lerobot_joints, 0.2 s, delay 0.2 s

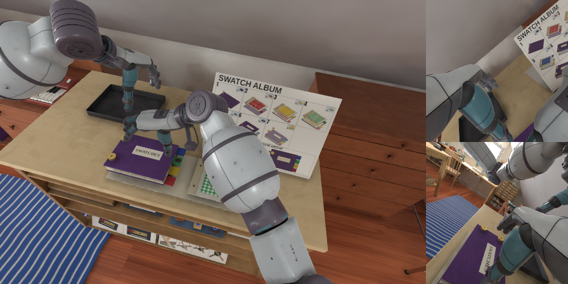R joints 90 36 -58 96 108 -68 -52, 695 8 142, -4 29 -96, -14 95 29, 114, tips 21 -9 153, 30 124 155, 6 126 154. L joints 99 33 -55 106 46 -95 52, 795 75 244, 0 0 -100, -100 6 0, 112, tips 22 9 153, 33 -122 155, 9 -125 154. Torso joints 405. Base. Camera 369 -301 672, 61 19 -77, 37 -92 7
{"right_j1.pos": 90.1, "right_j2.pos": 36.5, "right_j3.pos": -58.2, "right_j4.pos": 96.1, "right_j5.pos": 107.9, "right_j6.pos": -68.0, "right_j7.pos": -51.5, "right_grip.pos": 96, "right_thumb_x.pos": 21.5, "right_thumb_y.pos": -9.1, "right_thumb_z.pos": 153.1, "right_index_x.pos": 29.8, "right_index_y.pos": 124.5, "right_index_z.pos": 154.9, "right_middle_x.pos": 5.8, "right_middle_y.pos": 125.6, "right_middle_z.pos": 154.5, "left_j1.pos": 98.9, "left_j2.pos": 33.1, "left_j3.pos": -55.0, "left_j4.pos": 105.6, "left_j5.pos": 46.2, "left_j6.pos": -95.2, "left_j7.pos": 51.5, "left_grip.pos": 94, "left_thumb_x.pos": 21.8, "left_thumb_y.pos": 9.2, "left_thumb_z.pos": 153.1, "left_index_x.pos": 33.1, "left_index_y.pos": -121.8, "left_index_z.pos": 154.8, "left_middle_x.pos": 8.9, "left_middle_y.pos": -125.4, "left_middle_z.pos": 154.4, "t1.pos": 405.3, "forward.pos": 0.0, "left.pos": 0.0, "turn_left.pos": 0.0}

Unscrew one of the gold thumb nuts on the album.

{"right_j1.pos": 90.1, "right_j2.pos": 36.5, "right_j3.pos": -58.2, "right_j4.pos": 96.0, "right_j5.pos": 107.9, "right_j6.pos": -68.0, "right_j7.pos": -51.6, "right_grip.pos": 69, "right_thumb_x.pos": 21.5, "right_thumb_y.pos": 7.8, "right_thumb_z.pos": 153.5, "right_index_x.pos": 29.8, "right_index_y.pos": 107.9, "right_index_z.pos": 154.9, "right_middle_x.pos": 5.8, "right_middle_y.pos": 107.5, "right_middle_z.pos": 154.4, "left_j1.pos": 92.9, "left_j2.pos": 42.7, "left_j3.pos": -52.2, "left_j4.pos": 111.8, "left_j5.pos": 53.7, "left_j6.pos": -85.7, "left_j7.pos": 38.2, "left_grip.pos": 68, "left_thumb_x.pos": 21.8, "left_thumb_y.pos": -8.1, "left_thumb_z.pos": 153.4, "left_index_x.pos": 33.5, "left_index_y.pos": -104.3, "left_index_z.pos": 154.5, "left_middle_x.pos": 8.8, "left_middle_y.pos": -107.4, "left_middle_z.pos": 154.4, "t1.pos": 405.8, "forward.pos": 0.0, "left.pos": 0.0, "turn_left.pos": 0.0}
